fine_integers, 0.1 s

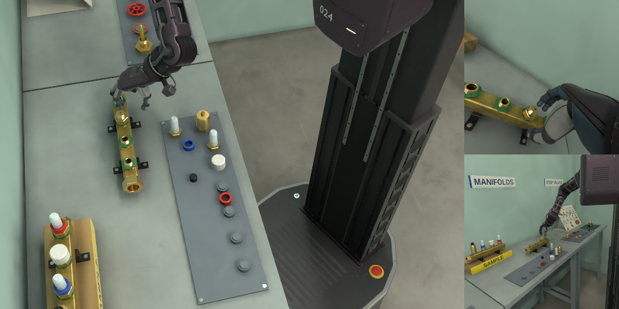R 401 -332 122, 10 -6 -99, 73 -68 12, 40, tips 12 13 105, 20 66 105, 5 65 105, -8 34 55, -18 33 50. Base. Camera 786 499 1123, -38 -46 -80, -77 63 0
40081,-33178,12178,27877,12148,1085,3998,1233,1294,10472,2022,6560,10550,516,6544,10502,-792,3387,5506,-1770,3268,4984,0,0,0

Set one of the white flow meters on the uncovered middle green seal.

37423,-31227,11747,24256,17084,1313,4014,1161,1301,10468,2093,6637,10546,518,6532,10503,-794,3389,5460,-1780,3294,4918,-1,1,0
